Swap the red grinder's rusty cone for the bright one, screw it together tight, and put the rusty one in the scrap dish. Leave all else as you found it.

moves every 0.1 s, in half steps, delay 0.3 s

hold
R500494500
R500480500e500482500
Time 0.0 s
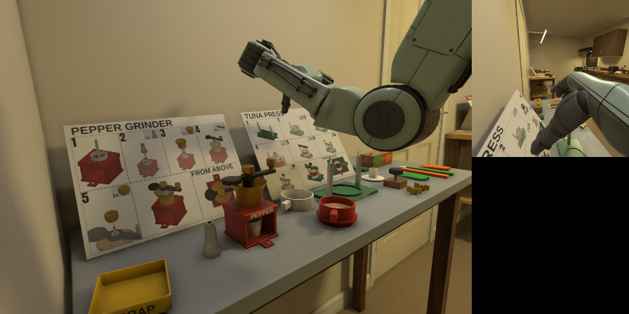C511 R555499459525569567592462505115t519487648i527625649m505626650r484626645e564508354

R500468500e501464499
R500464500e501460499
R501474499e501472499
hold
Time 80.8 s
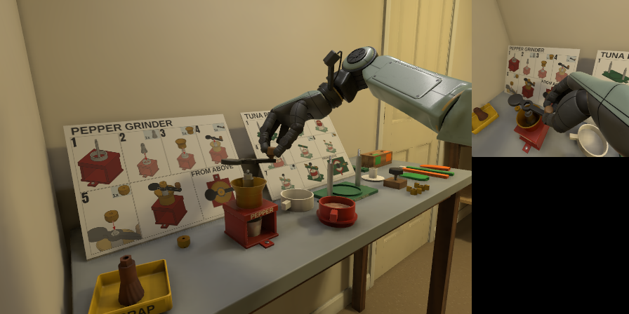C511 R520526396453579461435499576012t520540648i531571649m507571649r486552567e592510319

R501514501500500500500
R501510501
R500508500
R499506499
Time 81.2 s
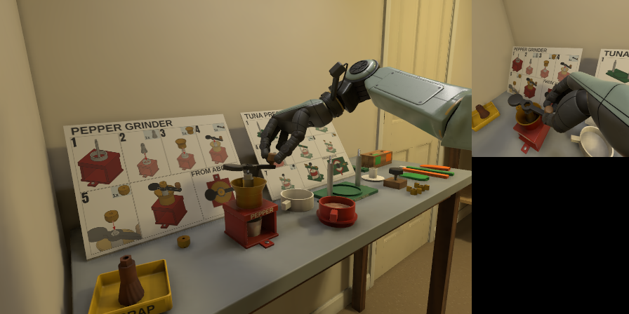C511 R521530396450577460432494573012t520540648i531571649m507571649r486552567e592510318

R497504497
R497502497
R497500497
R497498497
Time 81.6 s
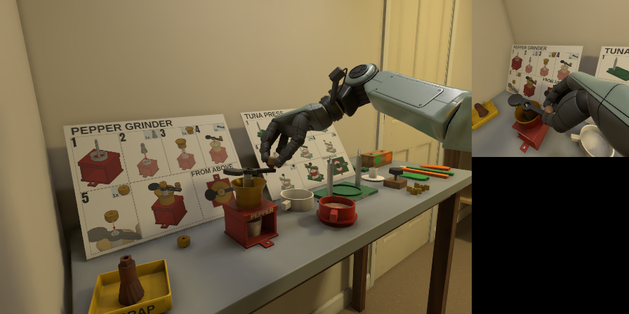C511 R521532396451577460432494573012t520540648i531571649m507571649r486552567e592510317

R494496497504500493500
R494492497508500489500
R494490494511500486500
R496492496511500486500
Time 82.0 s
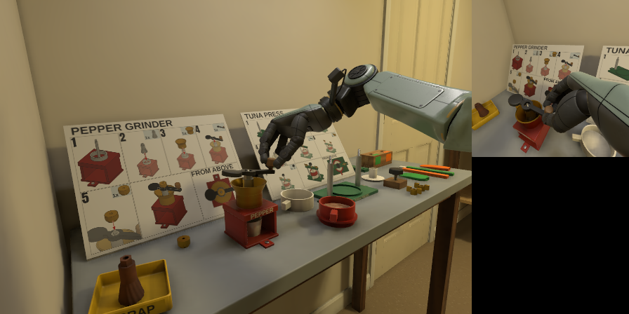C511 R520532395451577460432494573012t520540648i531571649m507571649r486552567e592510317

R497496497508500489500
R499500499504500493500
R500502500
hold
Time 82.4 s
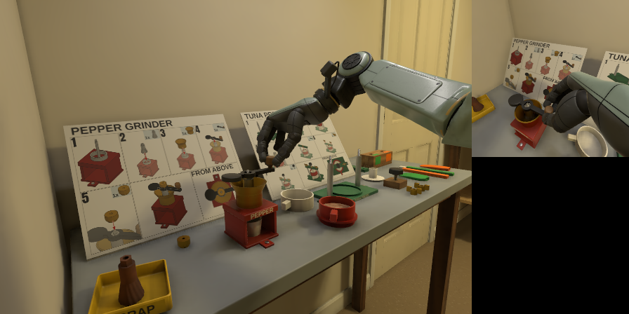C511 R519531395459585467431495572012t520540648i531571649m507571649r486552567e592510317

hold
hold
Rt501512496i499493498m500494498
Rt501500500i500499500m500499500
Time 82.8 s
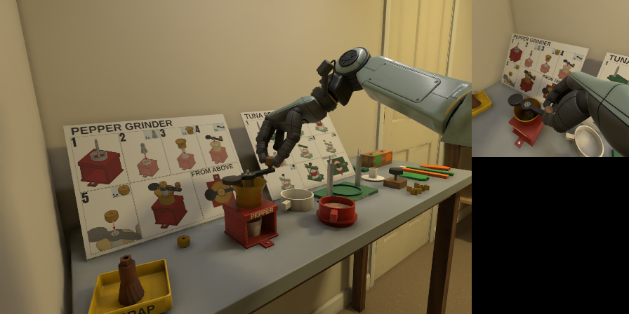C511 R519531395462587468431496572012t520540648i531571649m507571649r486552567e593510317

Rt500499500i500501500m500501500
R500500500501500499500
Rt499500500i500501500m500501500
Ri500501500m500501500
Rt500496500i500505500m500505500r500500501
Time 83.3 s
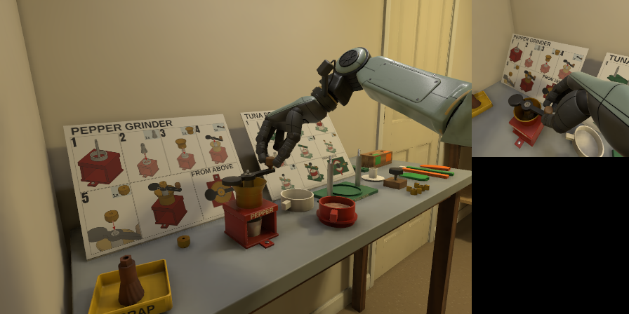C511 R519531395462587468431496572015t520538648i531572650m507572649r486552567e593510317

Rt500491500i500510500m500511500r500498505
Rt500488500i500512500m500514500r500499506
Rt500488500i500513500m501513500r500499506
Rt500492500m501508501r500499506
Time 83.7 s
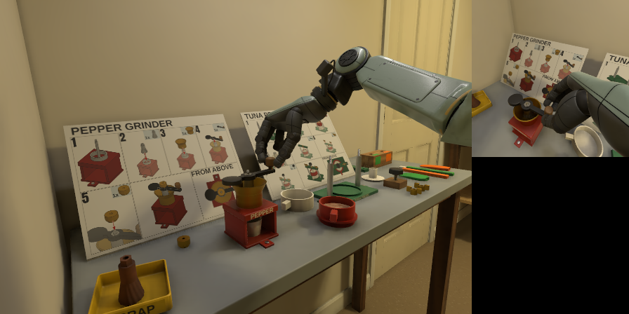C511 R519531395463587469431496572018t520537648i531574650m507574649r486552567e593510316

Rr500499505
Rr500498505
hold
R504490504
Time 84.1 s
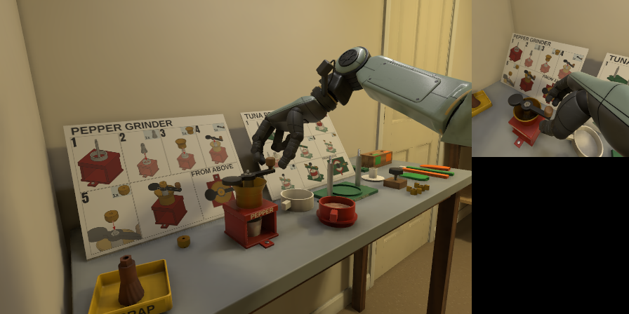C511 R519531395462587469431496572046t520524648i531589650m508590649r486550575e593510316

R513472510
R507460510501500499500
R489458503504498496500
R462466491507496493500
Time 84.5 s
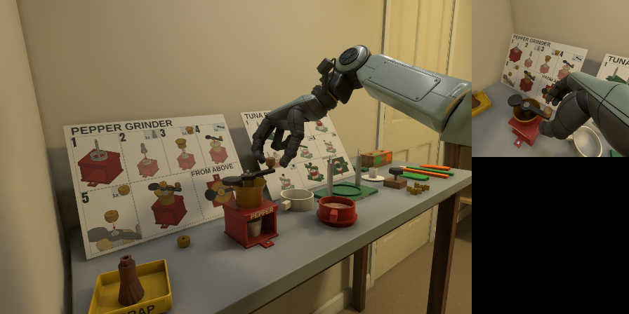C511 R520531395462587469431496572049t520522648i531590650m508591650r486548580e593510317

R433478480508498489500
R418490470510498487500
R415502467513496487500
R415512467511498489500
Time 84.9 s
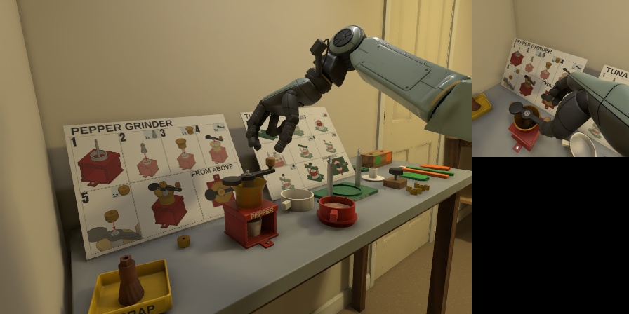C511 R515522395467590472430496571050t520522648i531590650m508591650r486548580e591510321

R413522466511498489500
R412532464514496489500
R415542464514496489500
R418552464513498487500
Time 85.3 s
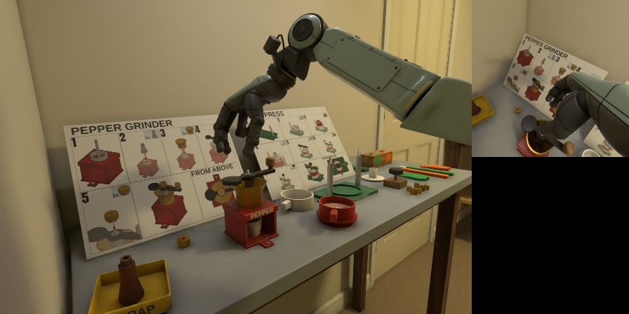C511 R497523388477595479428498570050t520522648i531590650m508591650r486548580e587510326

R427566468513498487500
R436576474513496487500
R453584479513496487500
R467586485514498489500
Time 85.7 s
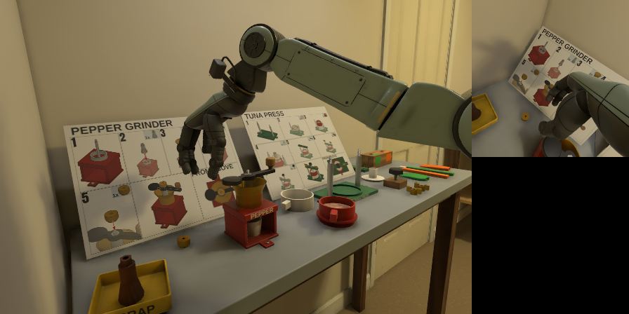C511 R478533380488599488427499568050t520522648i531590650m508591650r486548580e580509328

R481574490511498491500
R493552496507498493500
R500528500
hold
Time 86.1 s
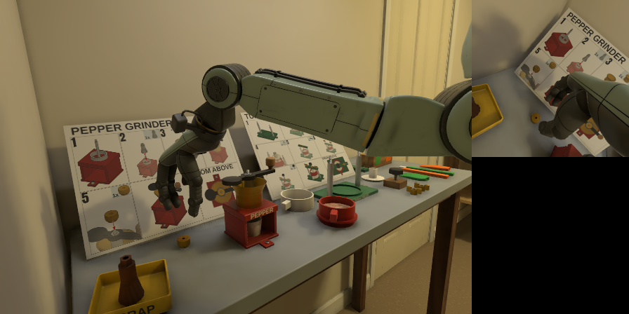C511 R469551377498600498425500566050t520522648i531590650m508591650r486548580e574508329

hold
hold
R500516500t500502500i500498500m500498500
R500530500t500505500i500495500m500494500
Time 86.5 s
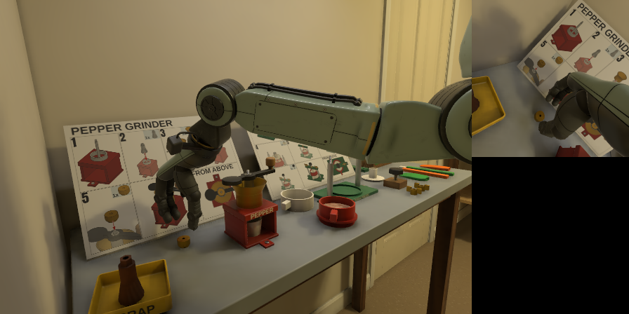C511 R469556376501600500425501566050t520522648i531590650m508591650r486548580e574508328

R500540500
R500542500t500504500i500495500m500494500
R500536500t500504500i500495500m500494500
R501524499i500495500m500494500
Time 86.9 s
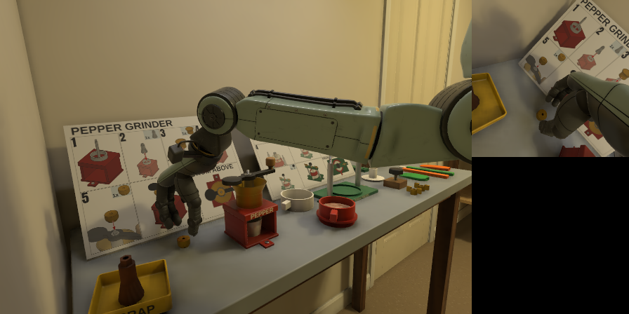C511 R469561376501600500425501566043t520525648i531587650m508587650r486548580e574508328

R501512499t500503500i500495500m500494500
Rt500504500i500495500m500494500
Ri500495500m500494500
Rt499504500i500495500m500494500
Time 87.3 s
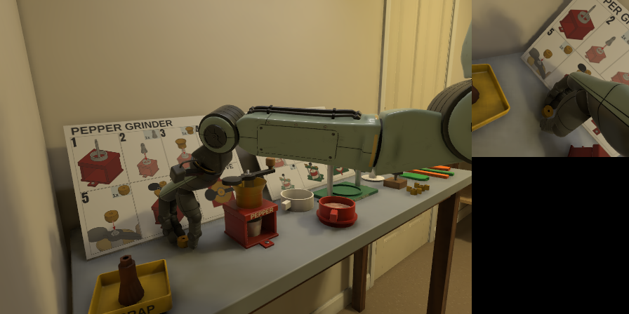C511 R469568376501600500425501566032t520529649i531581650m508580650r486548580e574508328

Rt499504500i499495500m500494499
Rt500504500i499495500m500494499
Rt500501500i500499500m500499500
Rt501506499i500498499m500497499r500500499
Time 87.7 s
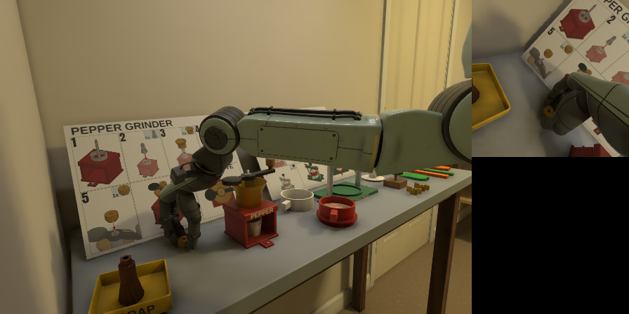C511 R469568376500600500425500566022t520533649i531575650m508573650r486548580e574508328

Rt501512497i499496498m499495497r500500497
Rt501516495i499493497m499493496r500500496
R499498501i499493498
R499486501t501515496i499492498m500492497r500500497
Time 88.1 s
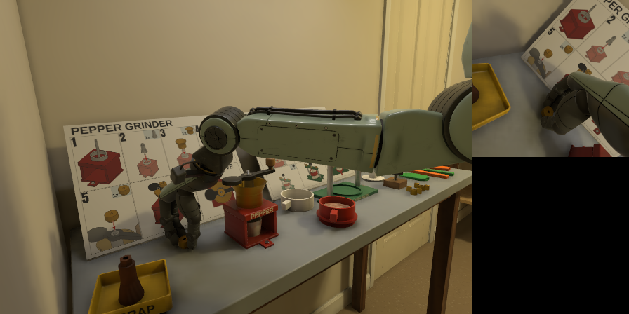C511 R469568376500600500425501566020t520533649i531574650m508572650r486548579e574508328

R500472500t500512497i499493498m500493498r500500497
R503454500501494501500t500510498i499494498m500494498r500500497
R506436500500490500500t500511498r500501497
R513420504500488500500t500513497i498494498m500493497r500501497
